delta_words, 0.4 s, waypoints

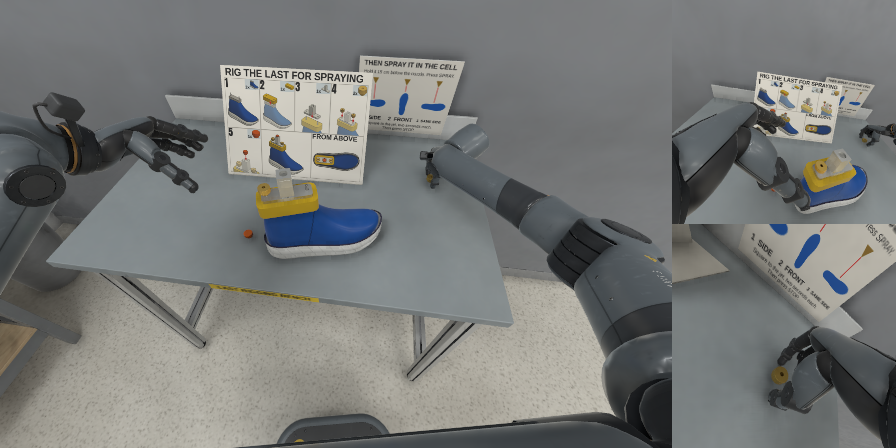R 294 578 649, 1 100 0, 10 0 99, 24, tips 17 18 124, 26 74 125, 6 44 75, -13 40 67. L -242 306 384, 69 71 14, 20 0 -98, 96, tips 17 13 122, 29 -106 123, 6 -107 125, -18 -107 121. Base. Head -4 51. Camera 594, 0 78 63, 100 0 0

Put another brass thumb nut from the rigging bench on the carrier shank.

R up 1 near 1 tipaway 0 close 8t500505500i500494500m500500499r500500500 L right 0t500500500i500500500m500500500r500500500 B500500500 E501500
